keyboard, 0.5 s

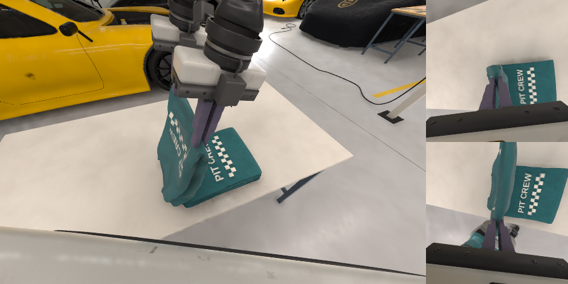R -29 240 196, -28 96 -7, 89 29 34, 7. L -105 239 390, -28 96 6, 90 24 36, 8. Base. Head 6 52. Camera 565, 0 78 62, 100 0 0

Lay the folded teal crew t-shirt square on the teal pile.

R> d23 f18 w9 k1 j1 x2 L> d22 f19 w9 i1 j1 x3
